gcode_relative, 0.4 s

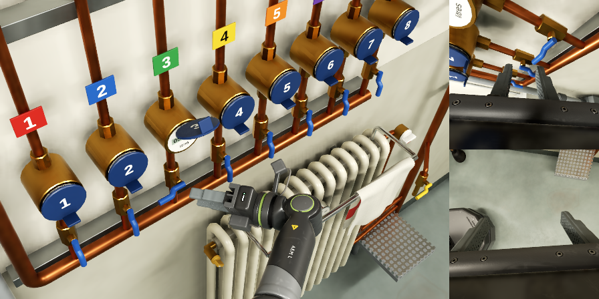R 637 -247 944, 17 46 -87, 88 -47 -8, 110. L 427 669 1410, 20 96 -21, 30 -27 -92, 35. Camera -189 551 2283, 65 8 -76, 15 -99 2

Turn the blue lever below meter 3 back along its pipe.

T2 G91 G1 X12.0 Y42.1 Z-37.8 A11.1 B11.1 C5.7 S35.0
